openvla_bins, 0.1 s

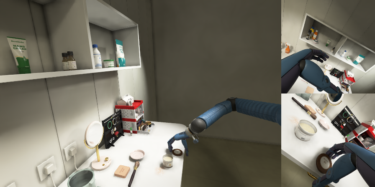R 260 397 916, -1 97 24, -91 -11 41, 90, tips 15 -12 143, 23 94 142, 6 93 142, -10 94 137. L 195 -305 262, -5 15 99, 98 -16 8, 116, tips 15 27 139, 23 -111 142, 6 -111 142, -11 -111 137. Camera 601, -7 -98 -20

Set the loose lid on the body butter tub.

130 129 128 131 125 136 195 128 130 127 128 128 127 128 128 128 128 128 128 128 128 128 128 128 128 255 128 128 128 128 128 128 128 128 128 128 128 128
